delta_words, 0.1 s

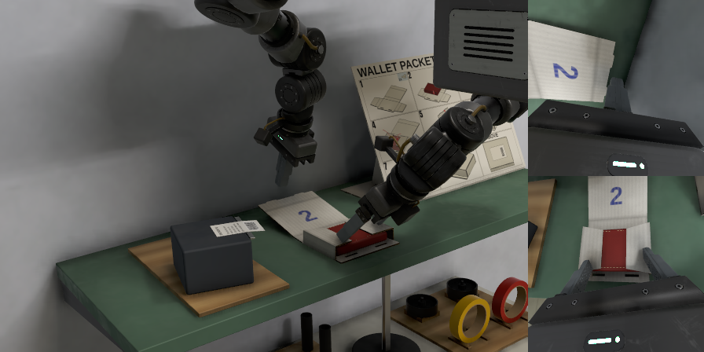R 150 464 1141, -47 72 50, 72 -1 69, 90. L 13 431 1327, -20 93 31, -50 -37 78, 0. Camera 505, -2 30 95, 100 5 0

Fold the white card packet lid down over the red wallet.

R down 9 away 3 tipnear 1 open 1 L left 9 down 25 away 13 tipaway 0
